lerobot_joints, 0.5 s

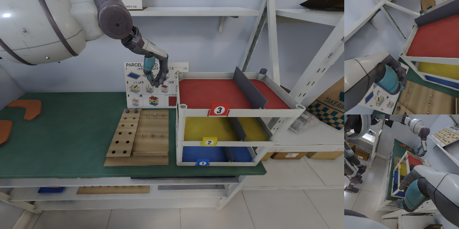R joints 8 74 59 113 122 -107 -41, 402 -527 402, 0 0 -100, 34 94 0, 33, tips 21 31 153, 29 85 155, 6 85 154. L joints 128 45 -90 110 83 -61 23, 717 55 330, 5 4 -100, -71 70 -1, 11, tips 21 -41 153, 35 -73 155, 8 -72 154. Torso joints 449. Base. Head -1 42. Camera 215 -1 592, 74 -1 -67, -2 -100 0
{"right_j1.pos": 7.5, "right_j2.pos": 74.0, "right_j3.pos": 59.0, "right_j4.pos": 113.3, "right_j5.pos": 122.2, "right_j6.pos": -107.0, "right_j7.pos": -40.9, "right_grip.pos": 28, "right_thumb_x.pos": 20.9, "right_thumb_y.pos": 31.3, "right_thumb_z.pos": 152.7, "right_index_x.pos": 29.4, "right_index_y.pos": 84.9, "right_index_z.pos": 154.7, "right_middle_x.pos": 5.9, "right_middle_y.pos": 85.2, "right_middle_z.pos": 154.3, "left_j1.pos": 128.1, "left_j2.pos": 45.4, "left_j3.pos": -89.9, "left_j4.pos": 110.2, "left_j5.pos": 83.4, "left_j6.pos": -61.4, "left_j7.pos": 23.1, "left_grip.pos": 9, "left_thumb_x.pos": 21.1, "left_thumb_y.pos": -40.8, "left_thumb_z.pos": 152.7, "left_index_x.pos": 34.9, "left_index_y.pos": -72.7, "left_index_z.pos": 155.3, "left_middle_x.pos": 8.1, "left_middle_y.pos": -72.1, "left_middle_z.pos": 153.7, "t1.pos": 449.3, "forward.pos": 0.0, "left.pos": 0.0, "turn_left.pos": 0.0, "pan.pos": -0.9, "tilt.pos": 42.0}

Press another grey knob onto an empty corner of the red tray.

{"right_j1.pos": 7.5, "right_j2.pos": 73.9, "right_j3.pos": 58.8, "right_j4.pos": 113.2, "right_j5.pos": 122.2, "right_j6.pos": -106.9, "right_j7.pos": -41.0, "right_grip.pos": 28, "right_thumb_x.pos": 20.9, "right_thumb_y.pos": 31.3, "right_thumb_z.pos": 152.7, "right_index_x.pos": 28.9, "right_index_y.pos": 84.8, "right_index_z.pos": 154.0, "right_middle_x.pos": 5.9, "right_middle_y.pos": 85.3, "right_middle_z.pos": 154.3, "left_j1.pos": 134.0, "left_j2.pos": 35.2, "left_j3.pos": -87.7, "left_j4.pos": 110.8, "left_j5.pos": 84.3, "left_j6.pos": -67.0, "left_j7.pos": 33.5, "left_grip.pos": 0, "left_thumb_x.pos": 24.3, "left_thumb_y.pos": -63.5, "left_thumb_z.pos": 144.8, "left_index_x.pos": 31.0, "left_index_y.pos": -56.2, "left_index_z.pos": 149.2, "left_middle_x.pos": 8.6, "left_middle_y.pos": -62.1, "left_middle_z.pos": 149.8, "t1.pos": 450.2, "forward.pos": 0.0, "left.pos": -0.1, "turn_left.pos": 0.0, "pan.pos": -0.8, "tilt.pos": 42.0}
